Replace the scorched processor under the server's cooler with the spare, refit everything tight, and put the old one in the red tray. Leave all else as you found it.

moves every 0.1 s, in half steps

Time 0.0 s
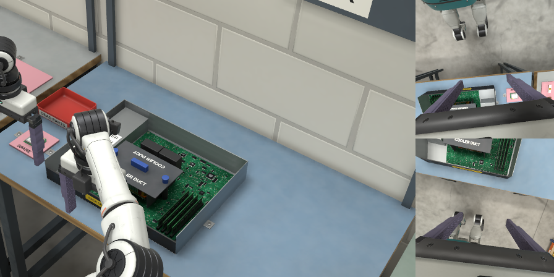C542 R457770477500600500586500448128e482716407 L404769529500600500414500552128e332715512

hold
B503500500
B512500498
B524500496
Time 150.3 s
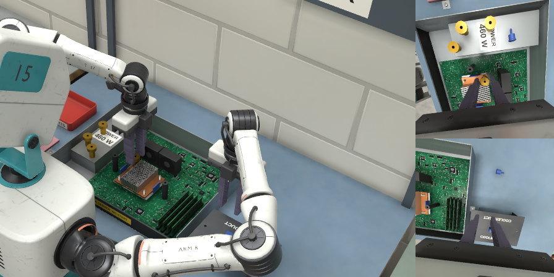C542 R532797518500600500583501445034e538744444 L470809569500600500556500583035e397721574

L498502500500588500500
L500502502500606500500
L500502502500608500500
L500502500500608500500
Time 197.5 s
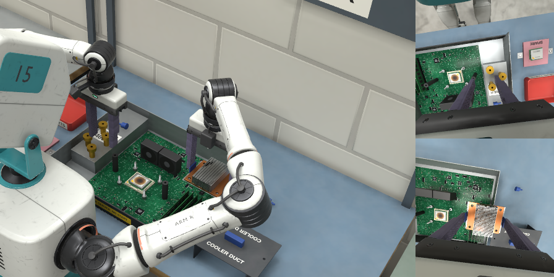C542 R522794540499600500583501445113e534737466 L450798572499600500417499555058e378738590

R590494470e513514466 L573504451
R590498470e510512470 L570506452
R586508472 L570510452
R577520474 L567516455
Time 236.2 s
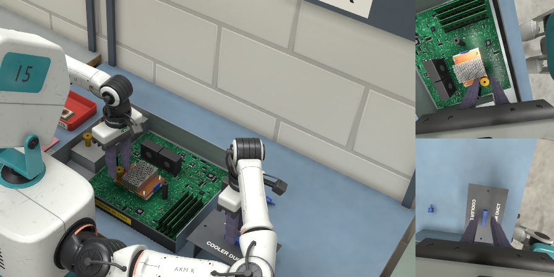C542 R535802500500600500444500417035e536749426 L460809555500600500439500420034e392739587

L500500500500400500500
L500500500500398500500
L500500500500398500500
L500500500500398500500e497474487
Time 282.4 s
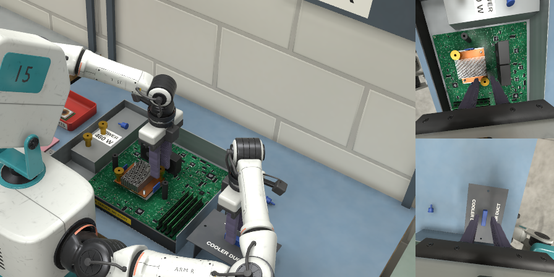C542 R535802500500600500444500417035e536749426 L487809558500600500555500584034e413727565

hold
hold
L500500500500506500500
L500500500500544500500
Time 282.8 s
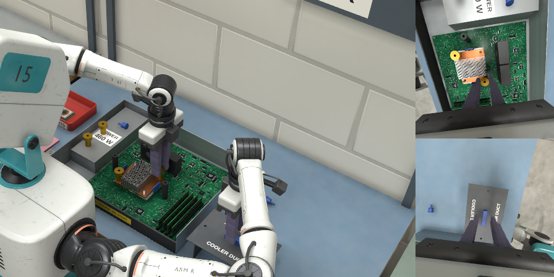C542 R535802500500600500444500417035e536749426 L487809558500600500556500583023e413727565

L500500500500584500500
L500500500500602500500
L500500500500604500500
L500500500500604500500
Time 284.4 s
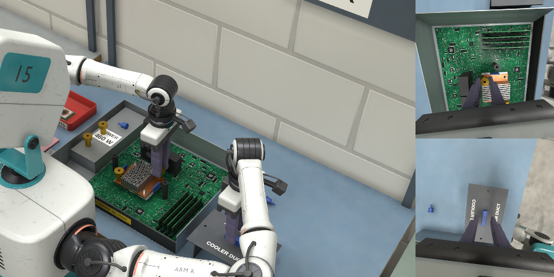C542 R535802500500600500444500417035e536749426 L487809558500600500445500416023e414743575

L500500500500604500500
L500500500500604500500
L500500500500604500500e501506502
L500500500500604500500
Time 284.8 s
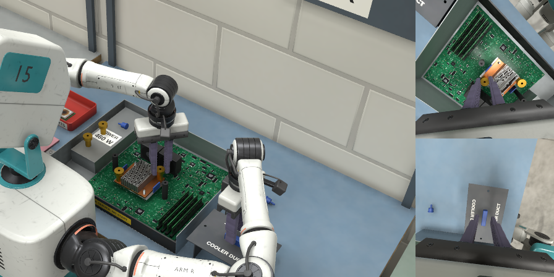C542 R535802500500600500444500417035e536749426 L487809558500600500402500481023e414746576

L500500500500606500500
L500500500500606500500
L500500500500604500500
L500500500500604500500
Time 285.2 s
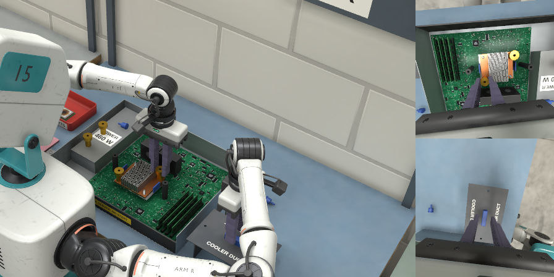C542 R535802500500600500444500417035e536749426 L487809558500600500418500558023e415748577

L500500500500604500500
L500500500500604500500
L500500500500596500500
L500500500500560500500
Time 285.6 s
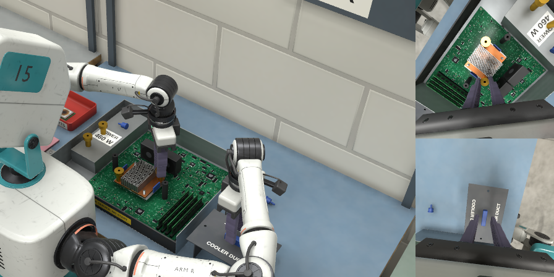C542 R535802500500600500444500417035e536749426 L487809558500600500482500598023e415751577

hold
hold
L500500500500500500500
L500500500500500500511
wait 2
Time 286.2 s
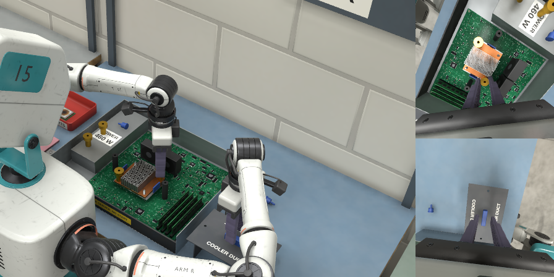C542 R535802500500600500444500417035e536749426 L487809558500600500491500600023e415751577

hold
hold
hold
L500500500500494500500
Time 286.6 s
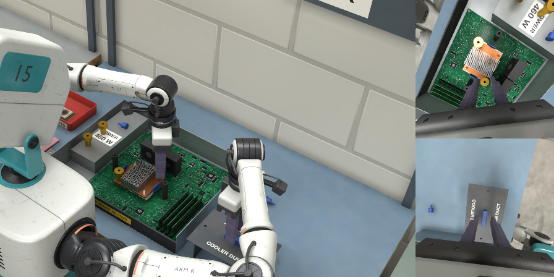C542 R535802500500600500444500417035e536749426 L487809558500600500490500600034e415751577

L500500500500456500500
L500500500500416500500
L500500500500400500500e501486496
L500500498500396500500
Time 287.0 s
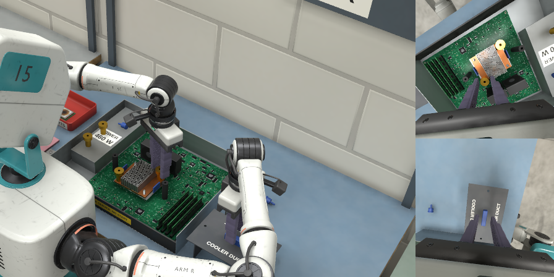C542 R535802500500600500444500417035e536749426 L487809558500600500434500575034e415749577

L500500500500396500500
L500500500500396500500
L500500500500396500500
L500500500500396500500
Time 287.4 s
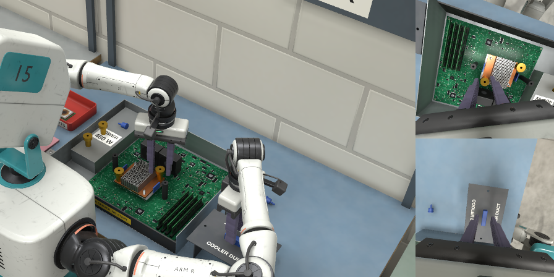C542 R535802500500600500444500417035e536749426 L487809558500600500400500505034e415747576

L500500500500396500500
L500500500500396498500e497482497
L500500500500396498500
L500500500500396500500
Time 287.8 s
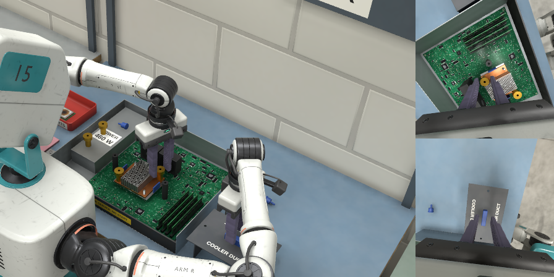C542 R535802500500600500444500417035e536748426 L487809558500600500427500432034e414744576

L500500500498396500500
L500500500500396500500
L500500500500396500500
L500500500500396500500
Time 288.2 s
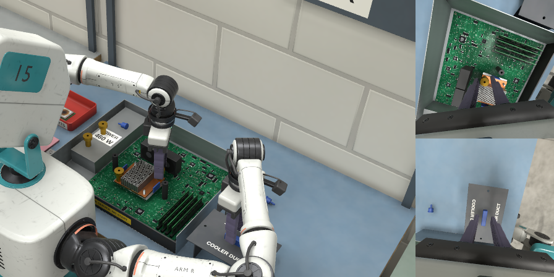C542 R535802500500600500444500417035e536749426 L487809558500600500499500400034e414741574

L500500500500396500500e496478491
L500500500500396500500
L500498500500396500500
L500500500500396500500
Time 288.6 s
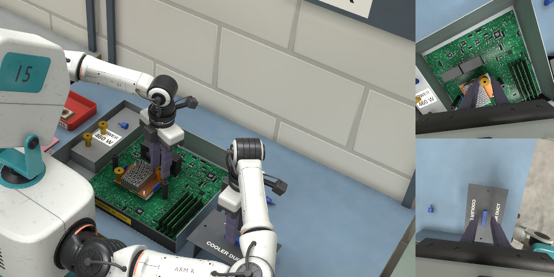C542 R535802500500600500444500417035e536749426 L487809558500600500571500430034e414737573

L500500500500396500500
L500500500502396500500
L500500500502396500500
L500500500500396500500
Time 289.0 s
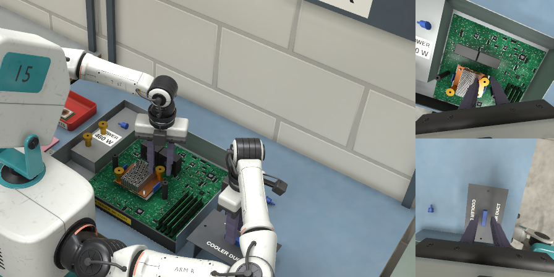C542 R535802500500600500444500417035e536749426 L487809558500600500600500502034e414733570

L500500500500396500500
L500500500500396500500
L500498500500396500500
L500500500500402500500e501476480
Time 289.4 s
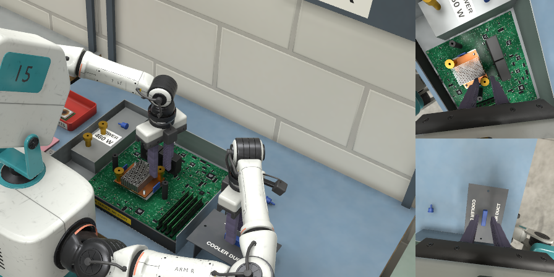C542 R535802500500600500444500417035e536749426 L487809558500600500568500573034e414729567

L500500500500440500500
L500500500500480500500
hold
L500500500
L500500500500502500466
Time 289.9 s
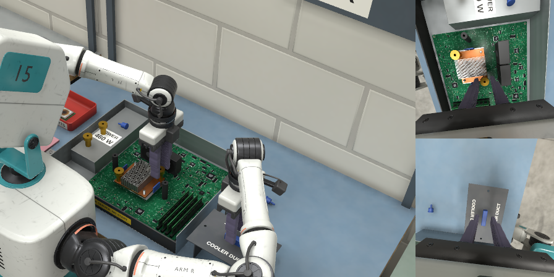C542 R535802500500600500444500417035e536749426 L487809558500600500554500584034e414727565

hold
hold
hold
hold
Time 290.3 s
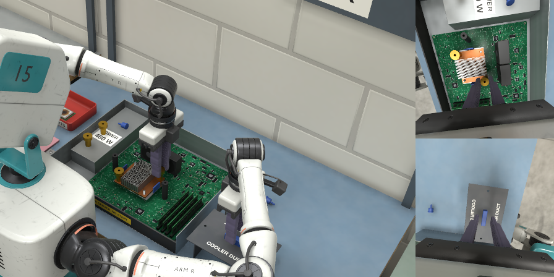C542 R535802500500600500444500417035e536749426 L487809558500600500555500584023e414727565

hold
L500500500500508500500
L500500500500544500500
L500500500500584500500
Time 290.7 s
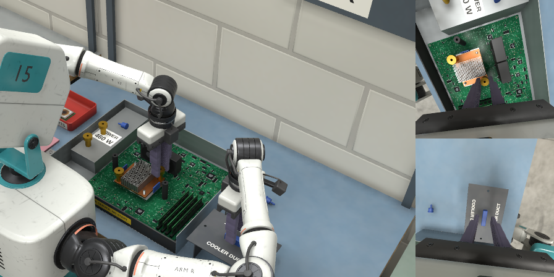C542 R535802500500600500444500417035e536749426 L487809558500600500573500568023e414728566

L500500500500600500500
L500500500500604500500
L500500500500604500500
L500500500500604500500
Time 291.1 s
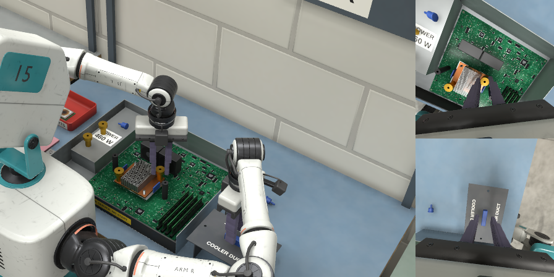C542 R535802500500600500444500417035e536749426 L487809558500600500600500496023e414733570

L500500500500604500500
L500500500500604500500
L500500500500604500500
L500500500500604500500
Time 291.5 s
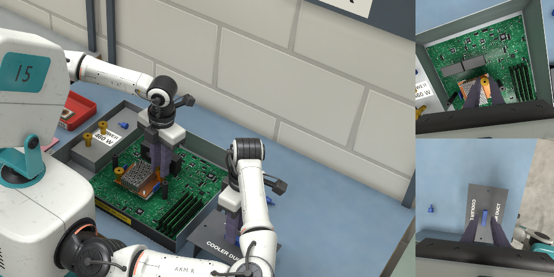C542 R535802500500600500444500417035e536749426 L487809558500600500566500425023e414737573

L502500500500604500500
L502500500500604500500
L502500500500604500500
L502500500500604500500e501510502
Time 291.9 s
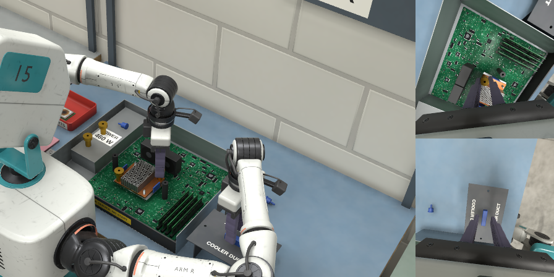C542 R535802500500600500444500417035e536749426 L487809558500600500492500400023e414741575

L502500500500604500500
L502500500500604500500
L502500499500606500500
L502500499500606500500
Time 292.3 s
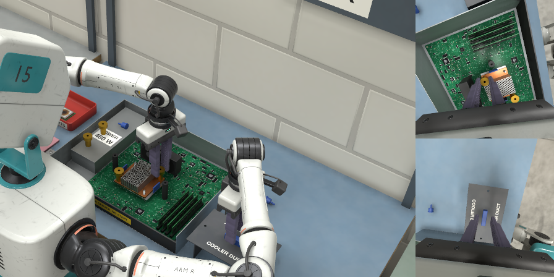C542 R535802500500600500444500417035e536749426 L487809558500600500423500437023e414744576

L500500498500604500500
L500500498500604500500
L500500498500604500500
L500500498500604500500
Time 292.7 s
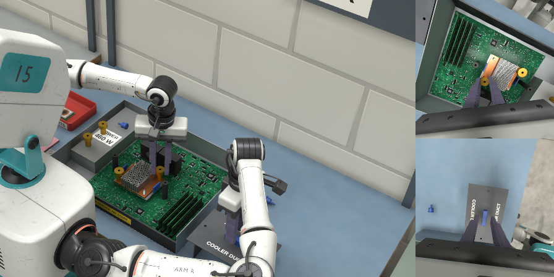C542 R535802500500600500444500417035e536749426 L487809558500600500401500511023e414747577

L500500498500606500500
L500500498500606500500
L500500498500604500500e502504500
L500500498500604500500
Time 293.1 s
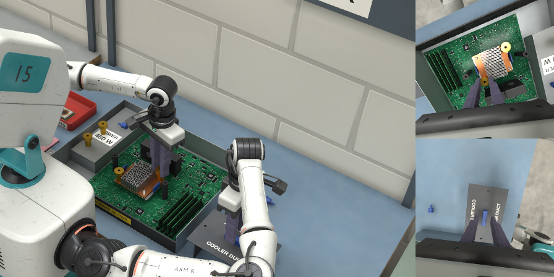C542 R535802500500600500444500417035e536749426 L487809558500600500439500579023e415749577

L500500500500606500500
L500500500500598500500
L500500500500560500500
hold
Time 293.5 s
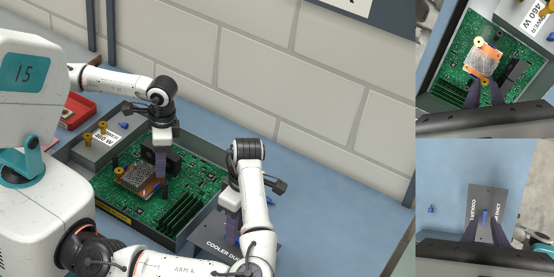C542 R535802500500600500444500417035e536749426 L487809558500600500491500600023e415751577

L500500500500504500500
hold
hold
L500500500500500500511
hold
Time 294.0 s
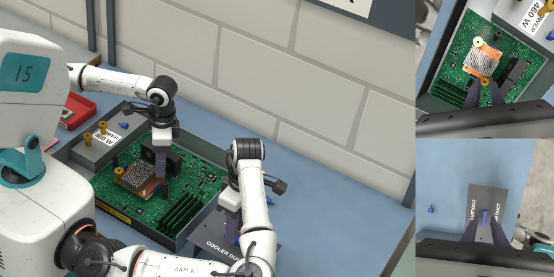C542 R535802500500600500444500417035e536749426 L487809558500600500492500600023e415751577

hold
hold
L498500500500492500500
L498500500500454500500
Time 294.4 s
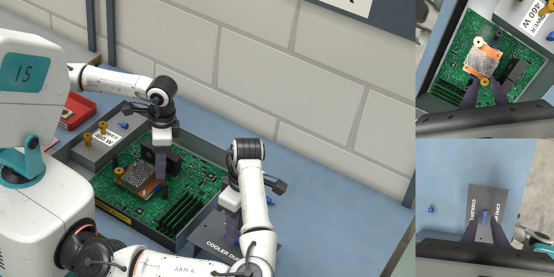C542 R535802500500600500444500417035e536749426 L487809558500600500489500599034e415751577

L500500500500416500500
L500500500500400500500
L500500500500396500500
L500500500500396500500
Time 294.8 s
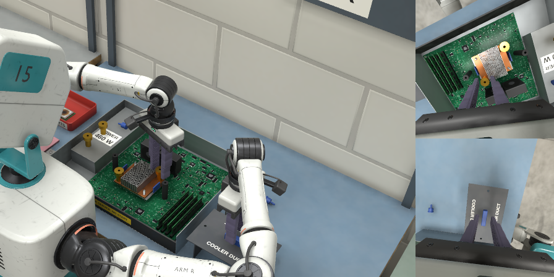C542 R535802500500600500444500417035e536749426 L487809558500600500427500568034e415749577

L500500500500396500500e499484496
L500500500500396500500
L500498500500394500500
L500500500498394500500
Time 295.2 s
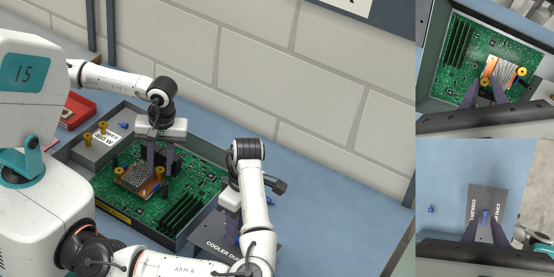C542 R535802500500600500444500417035e536749426 L487809557500600500400500494034e414746576

L500500500500396500500
L500500500500396500500
L500500500500396500500
L500500500500396500500
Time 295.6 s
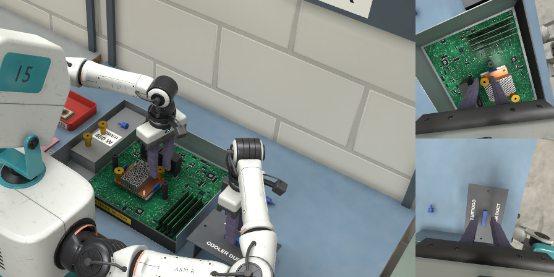C542 R535802500500600500444500417035e536749426 L487809558499600500435500424034e414744575

L500500498500396498500e497480495
L500500500500396498500
L500500502500396500500
L500500500500396500500
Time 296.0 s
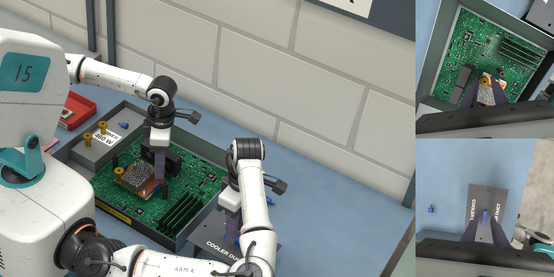C542 R535802500500600500444500417035e536749426 L487809558500600500509500400034e414741574

L500500500500396500500
L500498500500396500500
L500500500500396500500
L500500498500396500500e499478487
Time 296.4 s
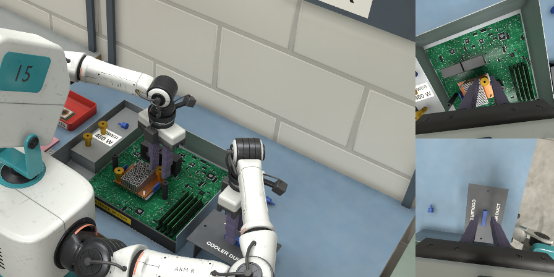C542 R535802500500600500444500417035e536749426 L487809558500600500578500437034e414737573

L500500500500396500500
L500500500500396500500
L500500500500396500500
L500500500500396500500
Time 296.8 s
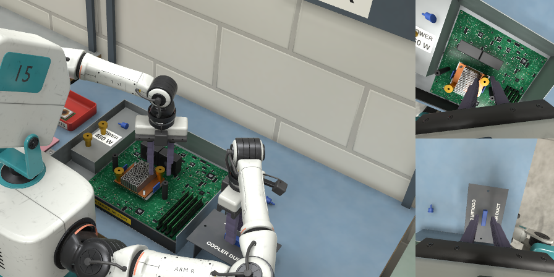C542 R535802500500600500444500417035e536749426 L487809558500600500599500513034e414733570

L500500500500396500500
L500500500500396500500
L500500500500402500500
L500500500500440500500
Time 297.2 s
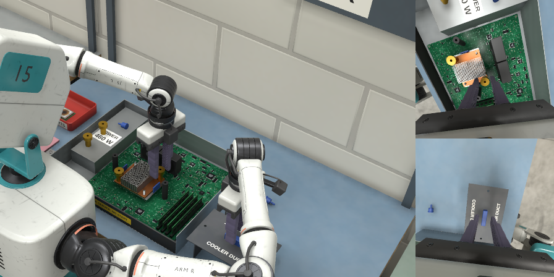C542 R535802500500600500444500417035e536749426 L487809558500600500561500579034e413729567

L500500500500480500500
hold
hold
L500500500500502500466
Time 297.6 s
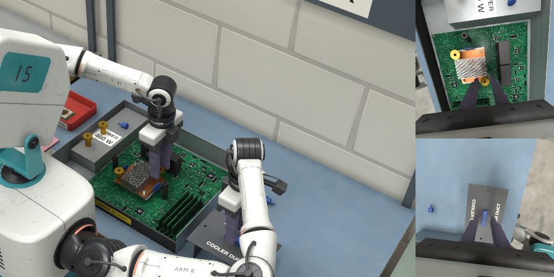C542 R535802500500600500444500417035e536749426 L487809558500600500554500584034e414728567

hold
hold
hold
L500500500500506500500
